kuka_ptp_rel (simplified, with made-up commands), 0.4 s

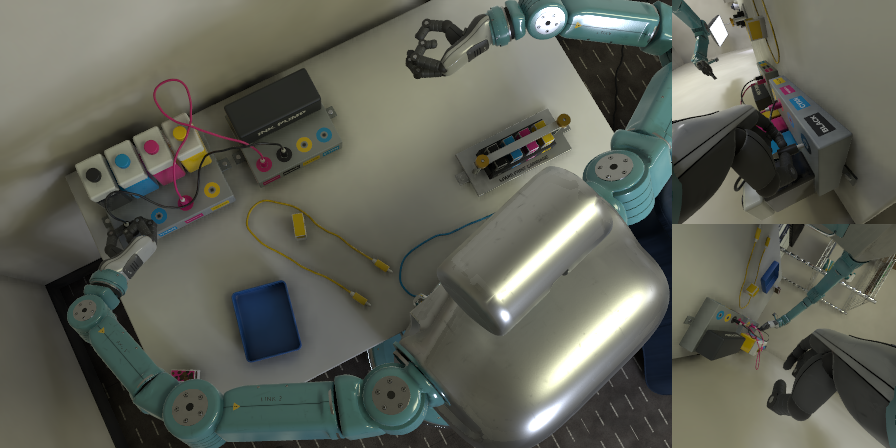R joints 61 78 -44 127 -57 28 65, 495 -187 277, 88 38 -28, -40 92 0, 10, tips 17 29 106, 17 65 108, 6 44 74. L joints 86 57 -100 52 -5 56 6, 647 392 75, 85 -22 -48, 26 97 0, 2, tips 16 -35 106, 19 -57 108, 6 -45 63. Torso joints 256. Base. Camera 184 260 1407, 14 -12 -98, -67 -74 0

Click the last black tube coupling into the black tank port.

R: PTP_REL {A1 0.04, A2 -0.10, A3 -0.06, A4 -0.05, A5 -0.13, A6 0.02, A7 0.09}
R: GRIP(10.7)
L: PTP_REL {A1 0.65, A2 0.18, A3 -0.08, A4 0.26, A5 -0.42, A6 0.04, A7 0.70}
L: GRIP(0.1)
L: SET_thumb({thumb_x -0.9, thumb_y 10.9, thumb_z 7.1})
L: SET_index({index_x -1.7, index_y -9.0, index_z 7.1})
L: SET_middle({middle_x 0.0, middle_y 0.0, middle_z -1.1})
